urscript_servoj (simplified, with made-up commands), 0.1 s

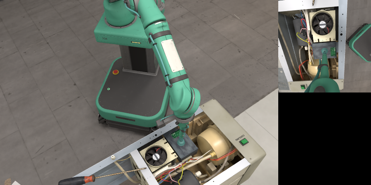R joints -36 54 15 53 -19 69 -123, 628 422 758, 0 1 -100, -64 -77 -1, 0. Torso joints 525. Camera 1120 466 1766, -56 -22 -80, -26 96 -8
servoj([-0.6364, 0.9373, 0.2611, 0.9188, -0.3243, 1.1963, -2.1423])
rq_move(255)
set_torso([0.525])

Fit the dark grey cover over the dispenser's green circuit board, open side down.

servoj([-0.6367, 0.9362, 0.2644, 0.9218, -0.3232, 1.1897, -2.1394])
